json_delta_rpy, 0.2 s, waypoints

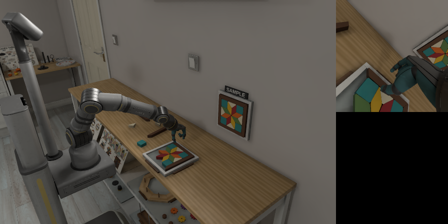R 494 -216 64, 2 4 -100, 100 -1 1, 28, tips 12 11 104, 13 67 106, 5 36 62. Base. Camera -152 -1101 764, 50 75 -44, 82 -57 -5

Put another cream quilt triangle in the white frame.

{"arm": {"position": {"x": 13.7, "y": 60.5, "z": 0.9}, "rotation": {"roll": 4.3, "pitch": 0.0, "yaw": 1.0}, "grip": 0.36, "thumb": {"thumb_x": -0.1, "thumb_y": -0.6, "thumb_z": 0.0}, "index": {"index_x": -0.6, "index_y": 0.4, "index_z": 0.0}, "middle": {"middle_x": 0.0, "middle_y": 0.0, "middle_z": 0.1}}, "base": {"forward": 0.0, "left": 0.2, "turn_left": 0.0}}
